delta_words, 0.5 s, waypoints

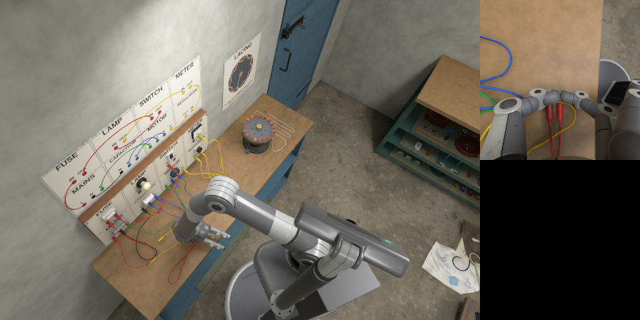R -54 1550 551, 32 89 33, 83 -9 -56, 0, tips 0 -12 158, 30 124 158, 0 10 160, -30 124 157. Base. Camera 2381, 6 85 53, 100 -7 0

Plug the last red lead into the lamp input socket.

R right 7 up 3 away 9 tipaway 0t500506500i500501499m500493499r500500501
